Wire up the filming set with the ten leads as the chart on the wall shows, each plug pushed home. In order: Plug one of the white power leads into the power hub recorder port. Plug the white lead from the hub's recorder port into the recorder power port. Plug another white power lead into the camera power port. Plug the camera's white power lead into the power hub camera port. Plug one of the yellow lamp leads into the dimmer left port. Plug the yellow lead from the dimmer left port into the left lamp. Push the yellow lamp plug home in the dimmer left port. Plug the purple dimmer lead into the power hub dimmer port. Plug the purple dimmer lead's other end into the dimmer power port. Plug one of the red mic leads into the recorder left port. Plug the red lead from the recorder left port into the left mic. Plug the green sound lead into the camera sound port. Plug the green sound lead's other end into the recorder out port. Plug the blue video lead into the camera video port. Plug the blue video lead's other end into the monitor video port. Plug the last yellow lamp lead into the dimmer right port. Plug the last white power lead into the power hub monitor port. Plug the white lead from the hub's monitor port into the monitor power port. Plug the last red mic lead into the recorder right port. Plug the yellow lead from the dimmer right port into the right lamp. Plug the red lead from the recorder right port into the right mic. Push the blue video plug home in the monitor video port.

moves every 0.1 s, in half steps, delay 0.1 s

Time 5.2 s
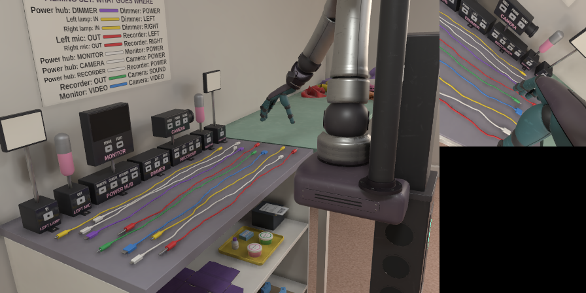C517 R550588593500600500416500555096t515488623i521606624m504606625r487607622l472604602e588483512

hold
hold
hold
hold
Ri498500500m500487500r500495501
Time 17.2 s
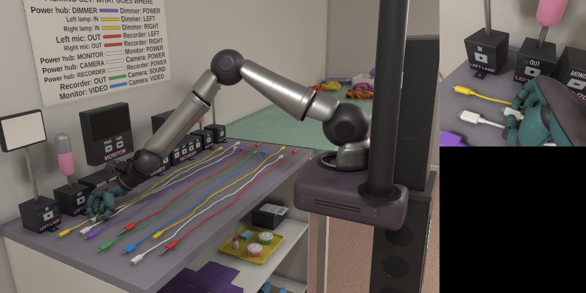C517 R403634502470587460416497555002t519534606i518557608m507544570r490540563l479540556e506530520

R510452499500506500500m500500497r500500497l500500498
R514424499502518504500t501513494i503487493m500500497r500500497l500500498
R520408504503530506500t500509496i502491495m500500497l500500498
R525408510505542509500t500507497i502493496m500500497r500501497l500501498
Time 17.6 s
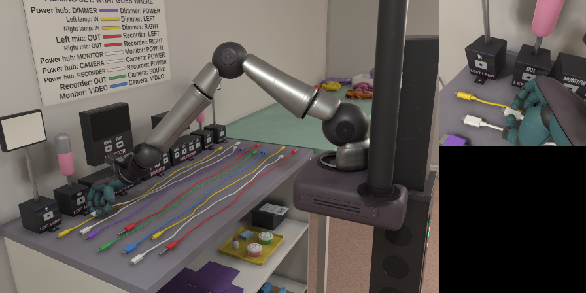C517 R405626502467586462420495560002t518534607i518557609m507544566r490540559l479540553e509522514

R532418519505548511500t500508496i502492495m500500497l500501498e535430423
R540426528503550510500t500509495i501490494m500501498
R547438537503550510500t500511495i501489494m500501498r500501499l500501499
R552450543501550508500t501512494i503488493
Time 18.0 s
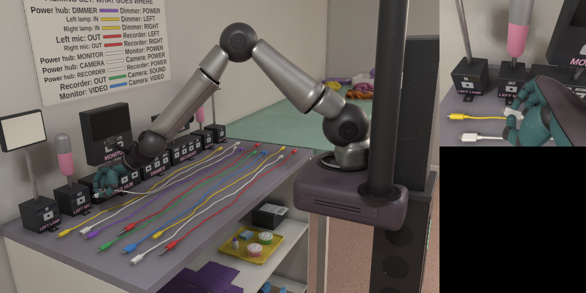C517 R409614506454585474438490578002t518534607i518557609m507545563r490541557l478541551e515512503

R556464548499552506500t501513493i503487492r500502499
R557474552499552506500t502515492i503485491
R559482554498552504500
R557490554498552504500
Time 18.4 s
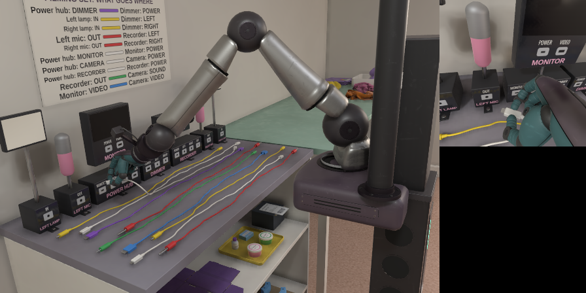C517 R417609514445583488462489592002t518534607i518557609m507545562r490543556l478542551e519507500

R555496555496552502500
R553500555496552502500
R549504557496552500500
R545506558494552499500
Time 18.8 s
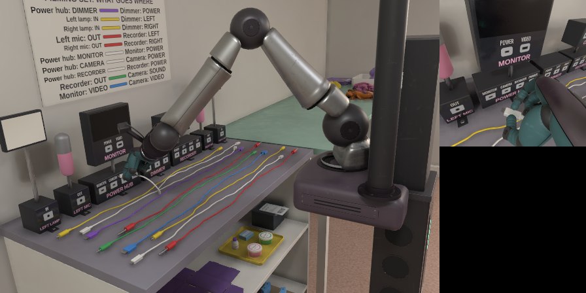C517 R425608523443582501489491599002t518534607i518557609m507545562r490543556l478542551e520506499

R539512558494552497500
R533516559494552495500
R521524558495550493500t502511494i503489493
R509528557495550493500t501507496i501493495r499501499
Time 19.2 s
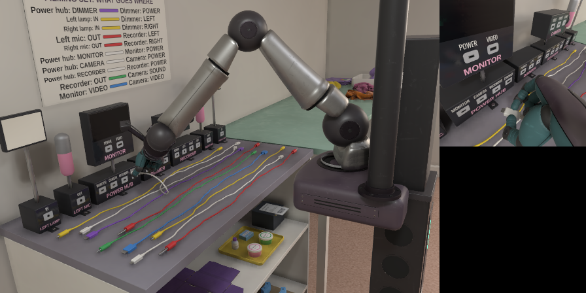C517 R430611532446583514517494598002t518534607i520557609m507545562r490543556l478542551e517508501

R495534552493550493500i500493495
R484538547493552493500t501507497
R472544546495548493500
R461550549495542493500
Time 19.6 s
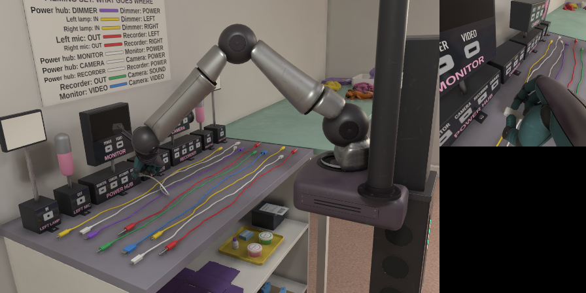C517 R429617540455586525542496591002t518534607i518557608m507545562r490543555l478542551e510518504

R455550550496530496500i502492496
R455542546498518498500t501509496i502490495
R465528535t501511495i502489494
R478514520t501509495i502490494
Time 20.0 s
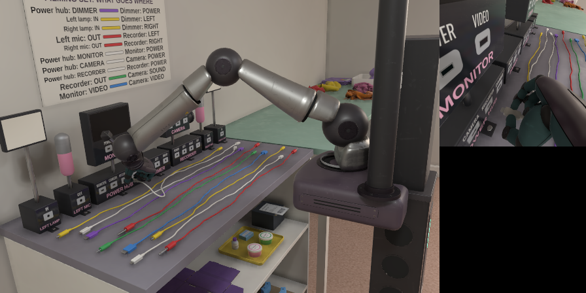C517 R422624548460587529554496584002t519533607i518557609m507545562r490543555l478542551e502531507

Rt501507497i502493496
R498498504i501493496
R502498502
hold
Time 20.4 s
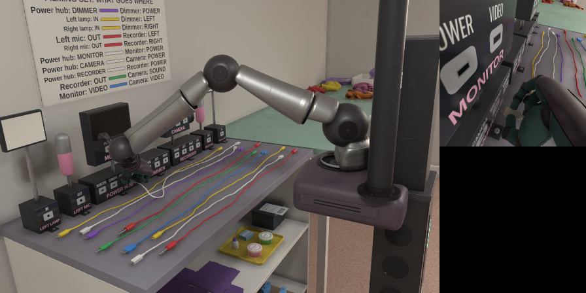C517 R420625549460587529554496584003t519533607i519557608m507545562r490543555l478542551e501533508

hold
hold
R504498498
R507498495
R513498491
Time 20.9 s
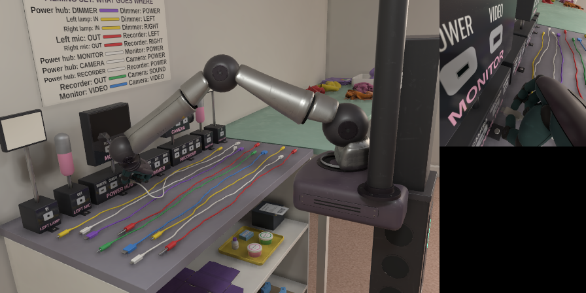C517 R421625549460587529554496584003t519533607i518557608m507545562r490543555l478542551e502533508

R519496488
R526484480e511472485
R531466469
R537450453502490504500
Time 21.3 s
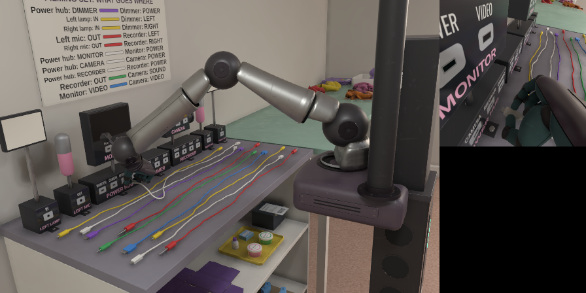C517 R424623546460587529554496584003t519533607i518557608m507545562r490543555l478542551e503529506

R540440442503480506500
R534444439507468511500
R524450442509458513500t500509495i502492495
R511462445511454513500t500510495i502490495
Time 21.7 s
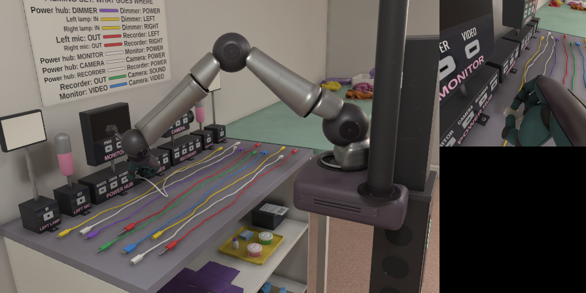C517 R428614537452584526542496591003t519533607i519557608m507545562r490543555l478542551e510517501

R501468446511450511500t500507496i501493496
R491474443511450511500
R485478442513448509500
R477484444511448507500
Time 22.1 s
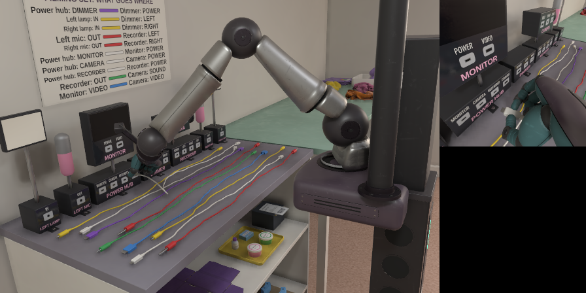C517 R427610528442579517517492598003t519533607i518557609m507545562r490543555l478542551e515510497

R473490445512448505500
R467494447510448501500
R463498448510448499500
R459500450508448497500
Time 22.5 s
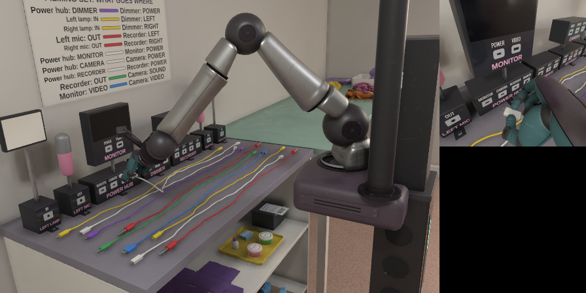C517 R421609519438578505489486598003t518533607i518557609m507545562r490543555l478542551e517508495

R457504450507448495500t501508496
R456506452505448492500t501509496i502491495
R458510454503448490500t501511495i502489494
R458514456501448488500t501512494i503488493
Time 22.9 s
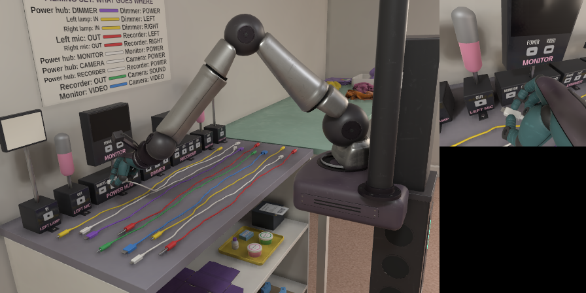C517 R414610511441581490462483591002t519533607i518557609m507545562r490543555l478542551e516509496

R460518458497448486500t501514493i503487492
R461524462496448484500t501515492i502486491
R465532467494448483500
R470540475494450483500
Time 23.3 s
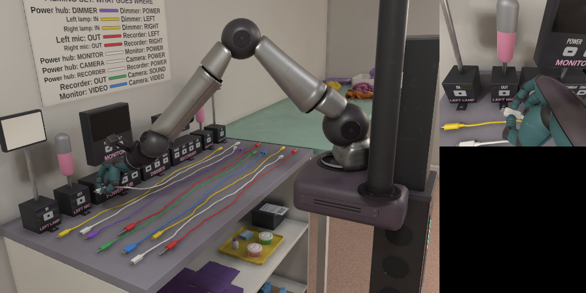C517 R408614504453585474437489577002t518534607i519557609m507545562r490543555l478542551e513512499

R476552482492450483500t502515492
R482568494491456485500
R488582501491462487500
R491584505
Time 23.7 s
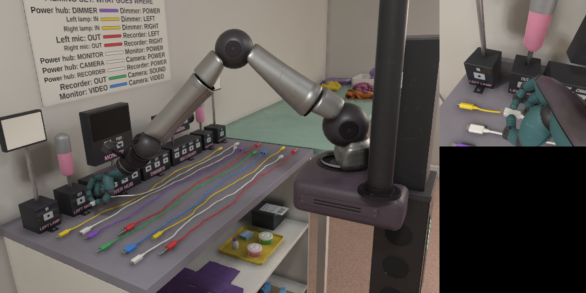C517 R405624501469587461420498560002t518534607i520557609m507545562r490543555l478542551e509520507

R495572506
R498548502
Rt502510495i501490494
Rt501503498i500496498
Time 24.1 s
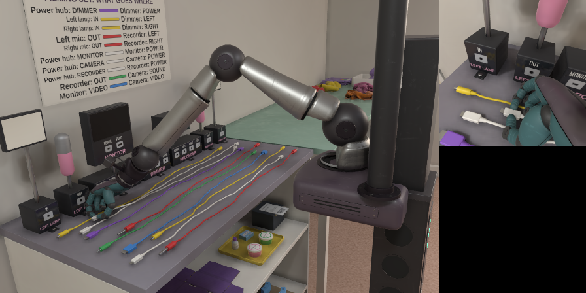C517 R404634502473587458417501555002t518534607i520557609m507545562r490543555l478542551e506528515

Rt500499500i500501500
Rt499497500i499503500
Rt500495500i500505500
Rt499492501i499509499m500499505r500498504l501498503
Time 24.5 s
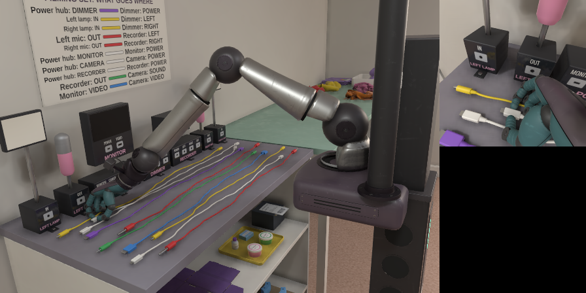C517 R404634502473587458417500555007t518531607i520560609m507545562r490543555l478542551e505528515

R504498502500498500500t499496500i498508499m500499506l500499503
Rt499500500i498504499m500500507r500498507l501498505
Ri499500499m500500506r500500504
R502492500t499502499m500500505r500500502l500500502
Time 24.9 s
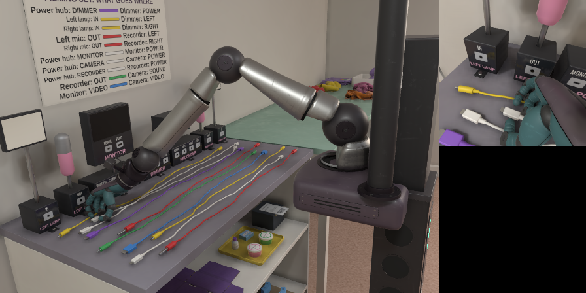C517 R404634502473587458416501555013t518528607i518567608m507544570r490541562l479539556e506528516

R502482500i500498500r500500502l500500502
R502468500i500499500m499500502l501499502
R502460500r500500502l501499503
R502466500m500500501r500500502
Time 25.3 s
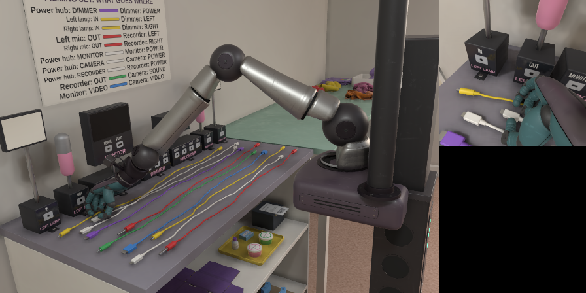C517 R404631502473587458416500555011t517529606i518565607m506544574r490541564l479539559e506526513

Rt501500500
Rr500499501
hold
hold
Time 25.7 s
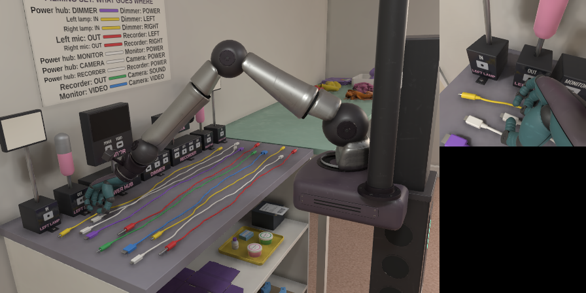C517 R404628502473587458416501555011t518529606i518565607m506544574r490540566l479539560e507524511

R506498503500510502500
R510498503502522502500
R512498503502532504500
R510498503504534504500
R513500507504532504500
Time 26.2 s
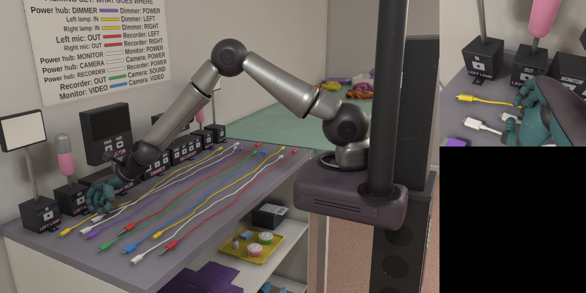C517 R404628502468586462423499563011t518529606i518565607m506544574r490540566l479539560e507522506

R515502509504524502500
R515500509502516502500
hold
hold
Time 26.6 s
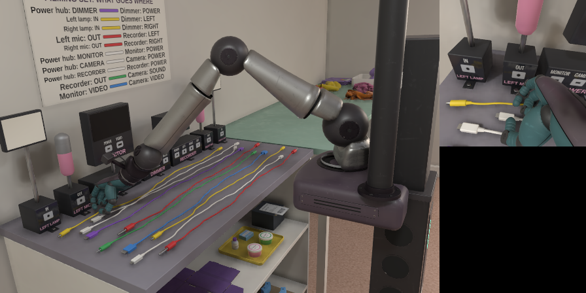C517 R406628504462587468431497573011t518529606i518565607m506544574r490540566l479539560e507521502

hold
hold
R502512500
R502524502502498500500
R502532502
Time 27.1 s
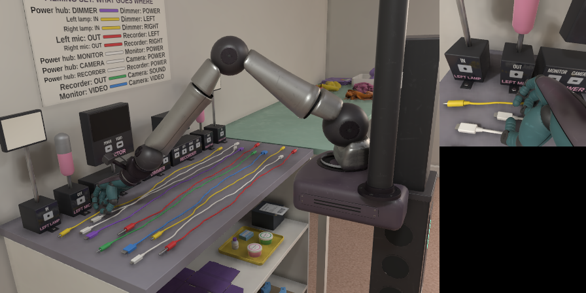C517 R406630504462587468432497573011t518529606i518565607m506544574r490540566l479539560e506522503

R502530502t500504500i500495500
R502524500
R502516500t500504500
Ri501495500
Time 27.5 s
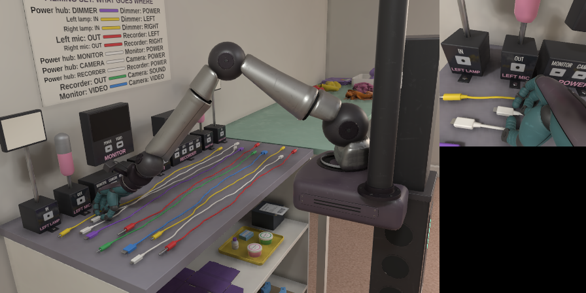C517 R406634504462587468431496573005t518532606i518561608m506544574r490540566l479539560e505525506

Rt500502500
Ri500495500
Ri500497499
Rt500508497i501492496m500500497r500501498l500501498
Rt501513494i503488493r500500497l501500497
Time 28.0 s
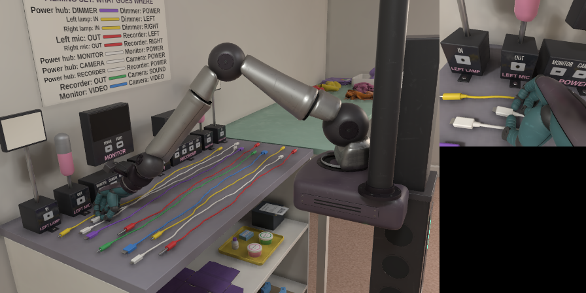C517 R406634504462587468431496573002t519533606i518557608m507544574r490540565l479539559e505526506

R504500500t501514493i503487492m500500497r500500497l501500497
R504484500i501486492m500500497r500500497l501501497
R506462499500502500500t501514493m500500497r500500497l501500497
R512430501502512504500t501515492m500500497r500500497l500500498
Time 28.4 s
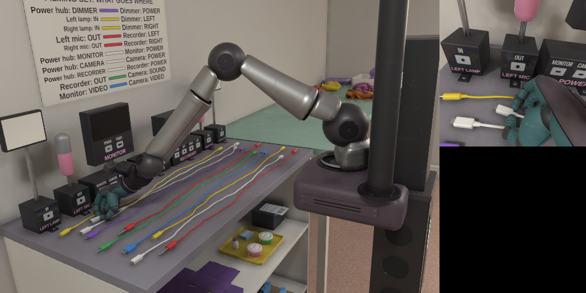C517 R406633504462587468431497573002t519534606i518557608m507544569r490540561l479540555e505524505

R520406502503526508500t500511495i502489494m500500497r500501497l500500498
R529400509505538511500t500507497i502493496m500500497r500501497l500500498
R538404518505546511500t500508496i502492495m500500497l500501498
R549418529503550510500t501509496i502491495m500500497r500501498l500501498
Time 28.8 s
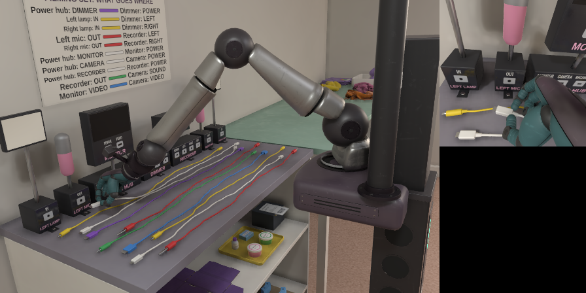C517 R409619505453585477444492583002t518534607i519557609m507544566r490541558l479540553e511514495

R560432540503552510500t501511495i502489494
R568450549501554510500t501512494i502488493m500501498r500501499l500501499
R571464553499554508500t501513493i502487492r500501499
R571478557497556506500t501515492i500486491l500501499
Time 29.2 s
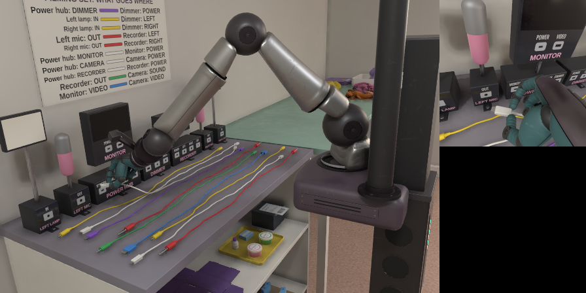C517 R418610512444583492470489595002t518534607i520557609m507545563r490542556l478541551e518507491

R571488559498556504500r499501499
R567496559496556502500t502515492
R565502560494554499500
R554508563494554497500
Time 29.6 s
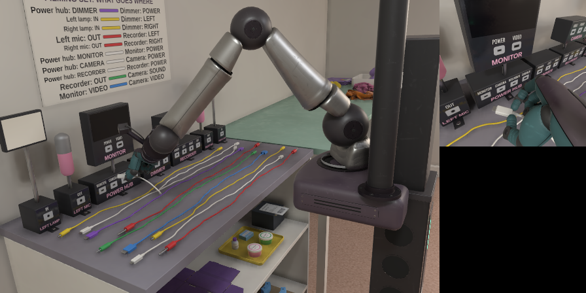C517 R428608521442582507499491600002t517534607i518557609m507545563r489543556l478542551e520505491

R546514565492554497500
R530524565492554495500
R516532564493554493500t501511494i502489493e460542518
R498540560493554493500t501507497i501493496e448560519
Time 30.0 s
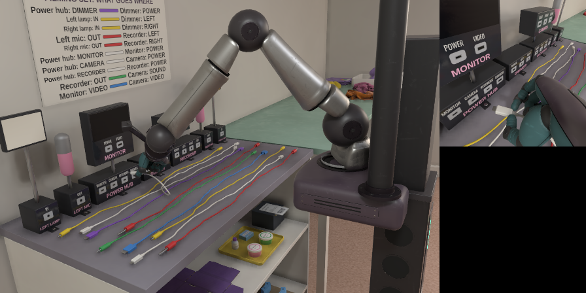C517 R434611532448583519527495596002t517534607i518557609m507545563r489543556l478542551e517508494

R483544555493552491500
R467552555493546491500
R454556556495540493500
R453552554496528496500t501508496
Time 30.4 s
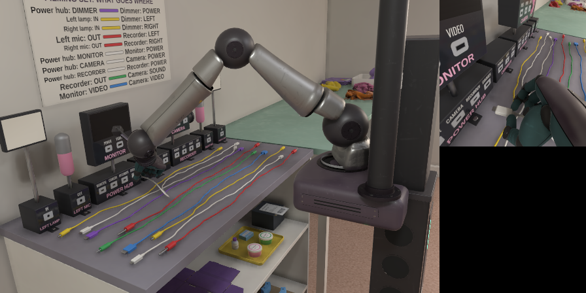C517 R430619541458586529551496586002t518534607i518557609m507545563r489543556l478542551e507521498

R456540544t502509495i502491494
R471522529t501511494i502490493
Rt501510495i502491494
Rt501507496i502493496
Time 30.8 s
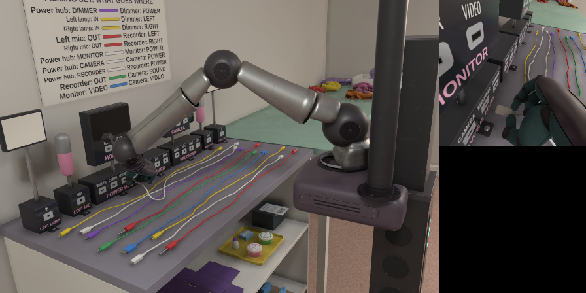C517 R424625547461587531557496582002t518534607i518557608m507545563r489543556l478542551e502530501

hold
Rt501507497i501493496
hold
hold
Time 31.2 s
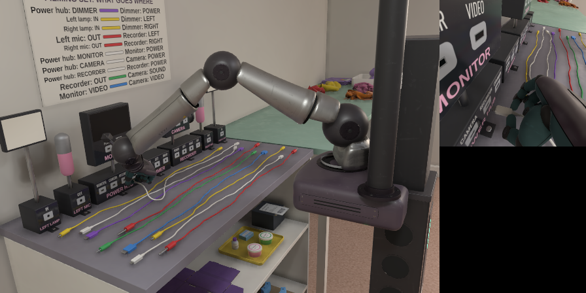C517 R424625547461587531557496582002t518534607i518557608m507545563r489543556l478542551e502530501

R506498499
R509498495
R515498491
R519496488
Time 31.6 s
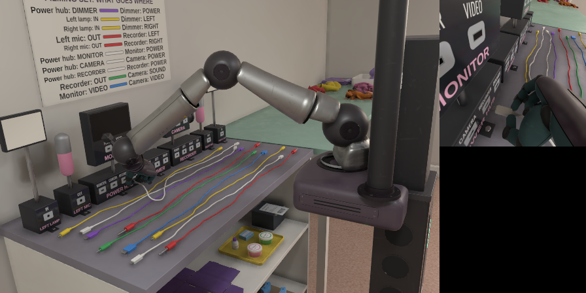C517 R425625546461587531557496582002t518534607i518557608m507545563r489543556l478542551e502530501

R526484480
R531468471500498500500
R536450455502490504500
R538440443503480506500e546424460
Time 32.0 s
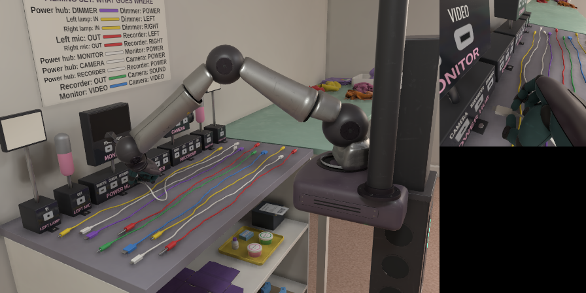C517 R429621542460586531555496583002t518534607i518557608m507545563r489543556l478542551e505524499

R532442439507468511500e553422455
R521452444511460511500
R509462447511454513500t501509496i502492496
R499470450513452511500t501508496
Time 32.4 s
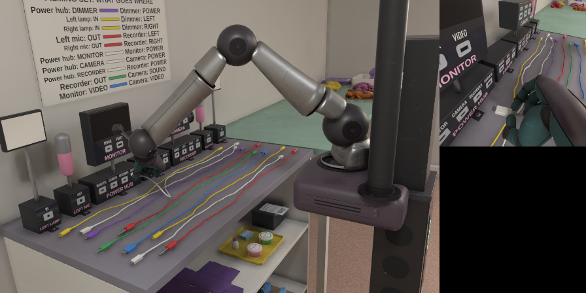C517 R432613533450582526539495592002t518534607i519557608m507545563r489543556l478542551e513513492

R491474449511450511500t500507496i501493496
R483480448511450509500t500507497
R475486449511448507500
R469490451512448505500
